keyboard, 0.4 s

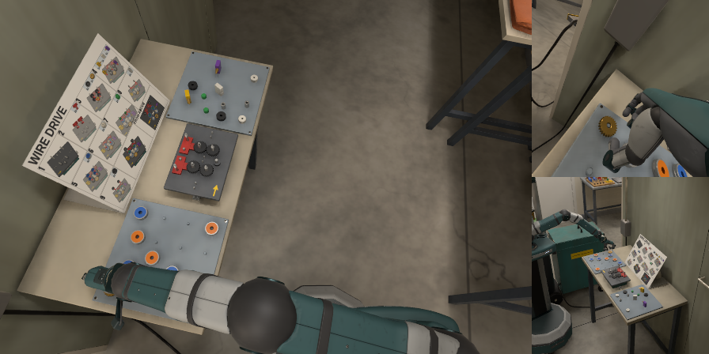R -360 934 80, -1 100 -5, -95 0 30, 30, tips 16 16 107, 16 78 107, 6 44 74. Base. Camera 1827, 4 92 39, 100 -5 0

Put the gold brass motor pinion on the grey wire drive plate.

> a10 f27 s6 q1 x1
